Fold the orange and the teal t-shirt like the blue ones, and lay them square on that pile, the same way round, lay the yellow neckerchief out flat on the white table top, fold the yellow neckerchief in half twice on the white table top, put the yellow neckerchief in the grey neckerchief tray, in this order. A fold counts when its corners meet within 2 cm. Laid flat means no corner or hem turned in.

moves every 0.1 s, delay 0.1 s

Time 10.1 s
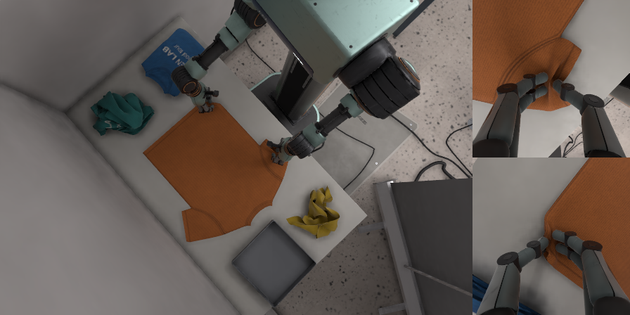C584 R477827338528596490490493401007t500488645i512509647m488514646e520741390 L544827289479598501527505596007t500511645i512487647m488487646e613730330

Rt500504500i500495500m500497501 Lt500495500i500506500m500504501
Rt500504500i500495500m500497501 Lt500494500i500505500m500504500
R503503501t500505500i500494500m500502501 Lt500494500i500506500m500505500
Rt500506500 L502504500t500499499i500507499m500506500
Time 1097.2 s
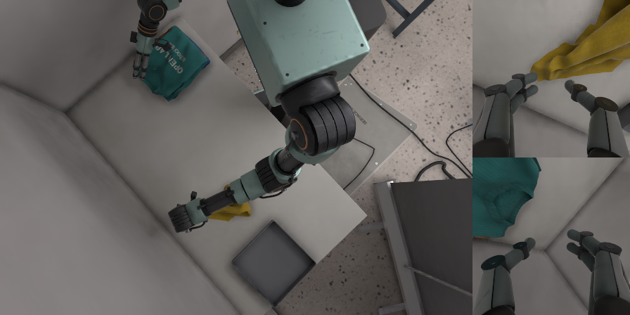C584 R420780357464576446509445417050t500466645i512533647m488533646e514732425 L463816231501600500595499469042t500530646i512471647m488471647e534736263

L501505500
L501509500
L501513500
L501515500
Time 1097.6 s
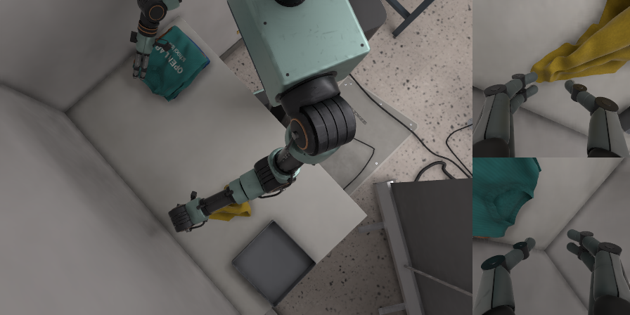C584 R420780357464576446509445417050t500466645i512533647m488533646e514732425 L463818231501600500595499469042t500530646i512471647m488471647e533736263

L501514500500500501500
L501513500
L501514500
L501511500
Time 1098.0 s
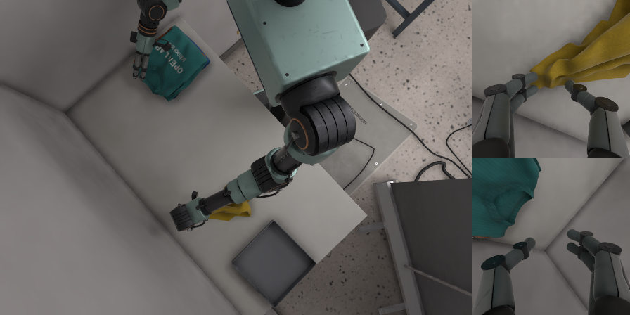C584 R420780357464576446509445417050t500466645i512533647m488533646e514732425 L462824231501600500595499469042t500530646i512471647m488471647e531736263

L501508500
hold
hold
hold
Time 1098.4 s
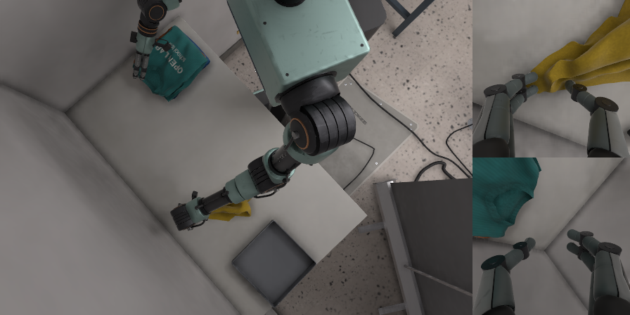C584 R420780357464576446509445417050t500466645i512533647m488533646e514732425 L462827231501600500595499469042t500530646i512471647m488471647e529735263

L502501500
L502502500
L502503500
L502504499
L502504499
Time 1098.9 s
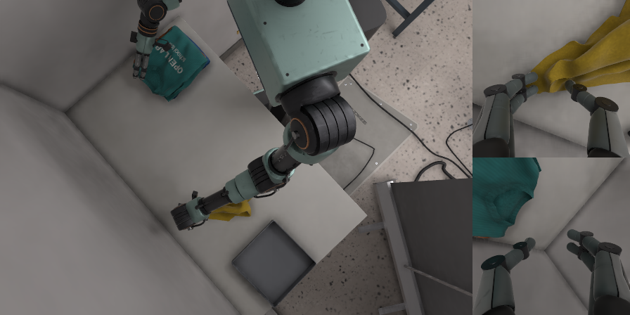C584 R420780357464576446509445417050t500466645i512533647m488533646e514732425 L462828232501600500595499469042t500530646i512471647m488471647e529735263

hold
hold
hold
Li500499501
Lm500498501
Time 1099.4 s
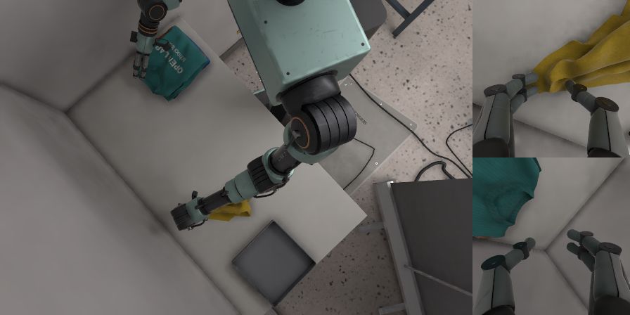C584 R420780357464576446509445417050t500466645i512533647m488533646e514732425 L462828232500600500595500469041t500530646i512472646m488472646e528735262

Li500498501
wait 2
Lt500495500i500504500m500504500
Lm500505500
Lt500495500i500505500
Lt500495500i500504500m500505500
Lt500495500i500504500m500504500
